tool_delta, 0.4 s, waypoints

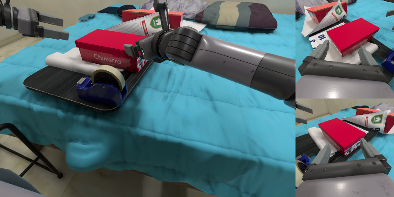R -19 198 475, -44 31 84, 85 -16 51, 94. L -312 188 578, 77 40 51, 48 17 -86, 94. Camera 371, 0 68 74, 100 0 0

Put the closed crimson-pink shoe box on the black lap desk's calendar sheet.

done
